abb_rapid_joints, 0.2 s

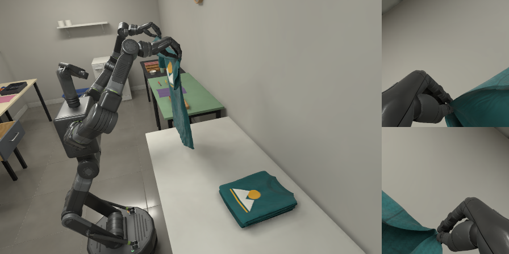R joints 135 46 -83 82 -108 60 -145, 546 -239 1591, 73 11 -67, 67 10 74, 0, tips 16 37 125, 21 50 126, 8 49 126, -11 42 119, -28 49 109. L joints 126 43 -64 76 70 -67 25, 542 247 1616, 73 -15 -67, -66 13 -74, 0, tips 15 -40 125, 22 -51 126, 4 -49 126, -12 -47 122, -28 -49 109. Torso joints 385. Base. Camera 317 -1280 1817, 21 84 -50, 96 -28 -7
T_ROB_R: MoveAbsJ [135.4,46.0,-83.2,81.9,-107.5,60.0,-144.6], vmax, fine, tool0;
T_ROB_R: g_MoveTo 0.0;
T_ROB_R: Set_thumb [15.6,37.3,125.4];
T_ROB_R: Set_index [21.4,49.8,125.5];
T_ROB_R: Set_middle [7.9,48.6,125.6];
T_ROB_R: Set_ring [-11.3,42.4,119.1];
T_ROB_R: Set_little [-28.0,48.7,109.1];
T_ROB_L: MoveAbsJ [126.3,42.6,-63.8,75.5,69.8,-67.2,24.8], vmax, fine, tool0;
T_ROB_L: g_MoveTo 0.0;
T_ROB_L: Set_thumb [15.0,-40.5,124.9];
T_ROB_L: Set_index [21.6,-50.9,125.9];
T_ROB_L: Set_middle [3.9,-49.2,125.9];
T_ROB_L: Set_ring [-12.4,-46.5,121.9];
T_ROB_L: Set_little [-27.6,-49.2,109.2];
Set_torso [385.0];
Set_base [0.0,0.0,0.0];

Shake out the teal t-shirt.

T_ROB_R: MoveAbsJ [132.9,55.9,-84.4,100.4,-113.2,60.0,-134.1], vmax, fine, tool0;
T_ROB_R: g_MoveTo 0.1;
T_ROB_R: Set_thumb [20.1,79.0,102.3];
T_ROB_R: Set_index [18.4,26.5,113.7];
T_ROB_R: Set_middle [4.7,37.3,119.3];
T_ROB_R: Set_ring [-11.3,42.3,119.1];
T_ROB_R: Set_little [-27.9,49.1,109.0];
T_ROB_L: MoveAbsJ [120.8,53.2,-63.8,95.1,67.6,-66.6,35.0], vmax, fine, tool0;
T_ROB_L: Set_thumb [20.1,-80.5,102.3];
T_ROB_L: Set_index [18.4,-26.8,113.8];
T_ROB_L: Set_middle [5.1,-37.0,119.3];
T_ROB_L: Set_little [-27.5,-49.7,109.2];
Set_base [0.0,-0.1,0.0];
